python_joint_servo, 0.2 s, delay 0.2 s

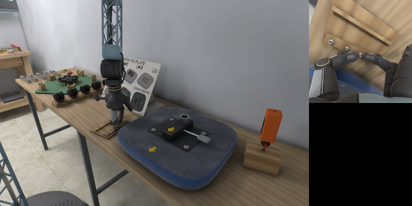R joints -24 81 -14 113 -46 -21 1, 502 78 805, 1 3 -100, 43 90 3, 13, tips 0 -19 158, 30 122 160, 0 17 160, -30 124 157. Torso joints 850. Base. Camera 424 -736 1288, 28 86 -43, 95 -31 -2
arm.servo_j([-0.417, 1.411, -0.238, 1.972, -0.799, -0.367, 0.020])
arm.gripper.move(0.013)
arm.move_thumb(0.000, -0.019, 0.158)
arm.move_index(0.030, 0.122, 0.160)
arm.move_middle(0.000, 0.017, 0.160)
arm.move_ring(-0.030, 0.124, 0.157)
torso.move(0.850)
base.move(0.000, 0.000, 0.000)

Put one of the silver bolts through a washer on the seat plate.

arm.servo_j([-0.418, 1.411, -0.239, 1.973, -0.798, -0.369, 0.019])
arm.gripper.move(0.002)
arm.move_thumb(0.000, -0.014, 0.158)
arm.move_index(0.030, 0.125, 0.157)
arm.move_middle(0.000, 0.011, 0.160)
